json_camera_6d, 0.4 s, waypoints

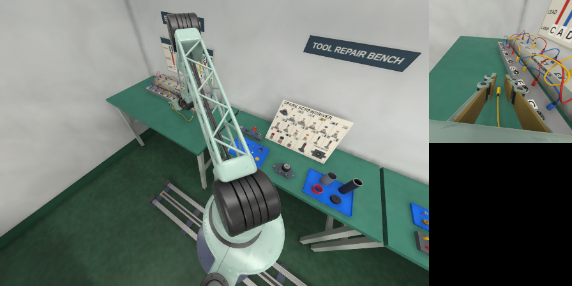R -377 -361 1280, -59 -22 78, 75 -51 42, 26. Base. Camera 1648, 0 -63 -78
{"arm": {"position": [-0.377, -0.361, 1.280], "rotation": [-0.307, -0.831, -0.463, 0.748, -0.512, 0.423], "gripper": 0.026}, "base": [0.000, 0.000, 0.000]}

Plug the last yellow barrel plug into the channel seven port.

{"arm": {"position": [-0.378, -0.328, 1.323], "rotation": [-0.306, -0.829, -0.468, 0.751, -0.512, 0.417], "gripper": 0.026}, "base": [0.000, 0.000, 0.000]}
